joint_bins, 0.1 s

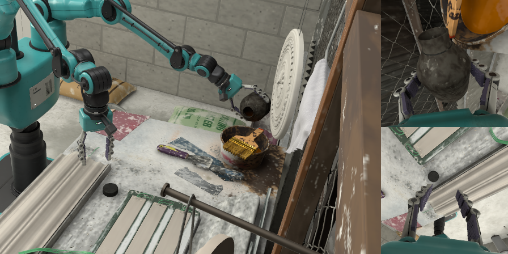R joints 28 43 116 0 90 -162, 595 -474 162, 0 0 -100, -71 -70 0, 64. L joints -10 76 109 -24 35 121, 990 68 145, 84 9 -53, -52 -9 -85, 98. Torso joints 158. Camera 1082 -1419 994, -18 81 -55, 95 30 12

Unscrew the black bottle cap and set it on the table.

128 128 128 128 128 128 140 128 128 128 128 128 128 193 128
